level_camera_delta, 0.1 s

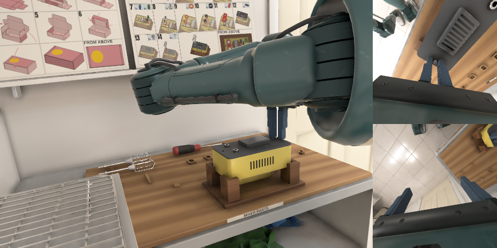R 485 -23 614, 0 100 0, -99 0 16, 110. L 210 199 606, 0 100 0, -64 0 77, 13. Base. Camera 1213, -2 25 97, 100 9 0

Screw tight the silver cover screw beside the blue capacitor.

L500500501500442500500 B500500500
